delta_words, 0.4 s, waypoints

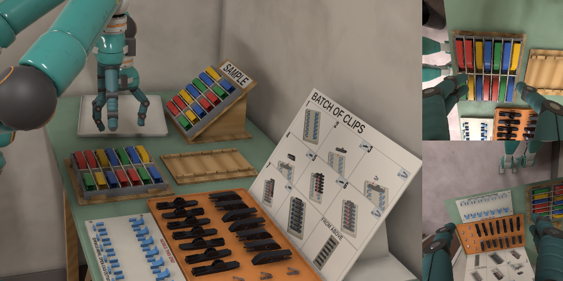R -166 432 1132, 0 100 0, -20 0 98, 126, tips 0 -75 146, 12 74 147, -12 74 147. L -192 604 1486, 0 100 0, 94 0 33, 84, tips 0 50 146, 12 -51 146, -12 -50 147. Base. Camera 1545, 2 40 92, 100 -5 0

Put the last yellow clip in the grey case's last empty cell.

R right 0 tipaway 0i500500500 L left 16 up 26 near 21 tipnear 1 open 1t500500500i500500500m500500500 B500500500
